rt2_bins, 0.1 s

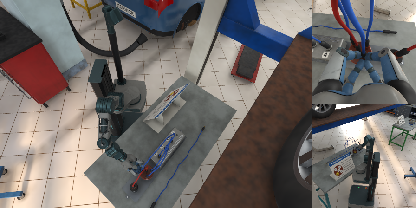R 191 -592 114, 64 -28 -72, -76 -40 -52, 11, tips 0 -21 155, 16 0 153, 0 9 149, -9 0 150. Base. Camera 264 -809 1363, 1 52 -86, 100 6 4

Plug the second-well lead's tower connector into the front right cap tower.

0 128 128 129 128 128 128 255 128 128 128 128 128 128 128 128 128 128 128 128 128 128 128
